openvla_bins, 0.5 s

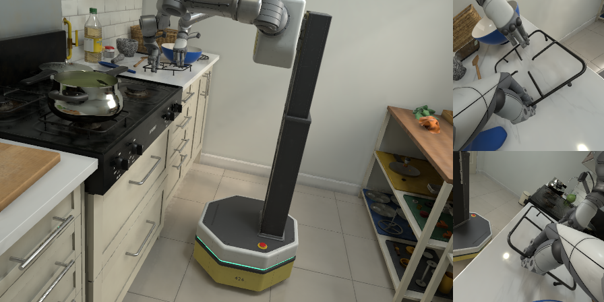R -257 -483 2135, -8 91 40, -16 38 -91, 0, tips 18 45 134, 25 54 135, 6 52 134, -11 46 60. L -374 -419 1943, -11 99 10, -10 9 -99, 0, tips 18 -46 133, 25 -56 135, 7 -55 133, -11 -47 60. Base. Camera 1408, 15 -90 -40

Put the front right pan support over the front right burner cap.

132 107 119 128 128 128 0 128 128 128 128 128 128 128 128 128 128 128 128 132 106 119 128 128 128 0 128 128 128 128 128 128 128 128 128 128 128 128 128 128 128
